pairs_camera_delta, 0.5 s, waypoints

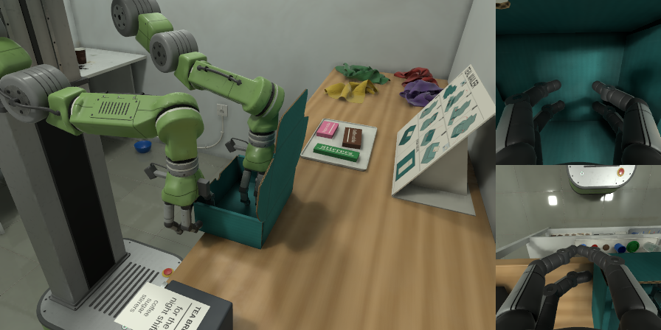R -125 136 726, -1 86 51, 39 -47 79, 0, tips 19 -8 146, 18 5 147, -18 61 146, -18 12 132. L 30 76 854, -1 86 50, 43 -45 78, 46, tips 18 28 145, 18 -34 145, -18 -30 145, -18 31 145. Base. Camera 1317, 2 -86 -51

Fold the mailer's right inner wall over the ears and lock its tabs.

R: position x=+4 y=-2 z=+5 rotation rx=-0.2 ry=+0.2 rz=+0.5 grip=+1 thumb thumb_x=+0 thumb_y=+3 thumb_z=-1 index index_x=+0 index_y=-5 index_z=-2 middle middle_x=+0 middle_y=-13 middle_z=+2 ring ring_x=+0 ring_y=+0 ring_z=+0 | L: position x=-5 y=+14 z=+16 rotation rx=+0.6 ry=-0.7 rz=+0.4 grip=-46 thumb thumb_x=+0 thumb_y=-29 thumb_z=-11 index index_x=+0 index_y=+46 index_z=-18 middle middle_x=+0 middle_y=+43 middle_z=-19 ring ring_x=+0 ring_y=-42 ring_z=-17 | base forward=+0 left=+0 turn_left=+0.0
